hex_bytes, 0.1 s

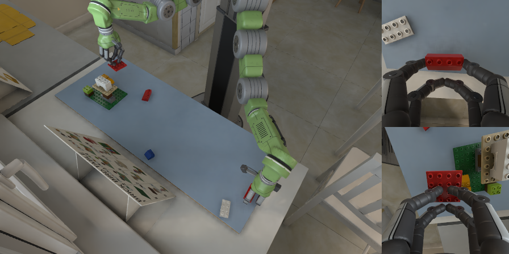R -318 767 926, 1 100 0, -69 1 -73, 7, tips 18 -11 146, 18 12 147, -18 7 144, -18 -7 144. L 289 863 326, 0 100 0, 55 0 83, 56, tips 19 34 146, 18 -38 146, -18 -6 140, -18 4 139. Base. Camera 919, 5 81 58, 100 -6 0

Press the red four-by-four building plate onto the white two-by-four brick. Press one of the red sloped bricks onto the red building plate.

84D91175C8047FA78AFFF8008008008007F37FA800800800800800800800800800800800800AAD800800800800800800800800800800800800800800800
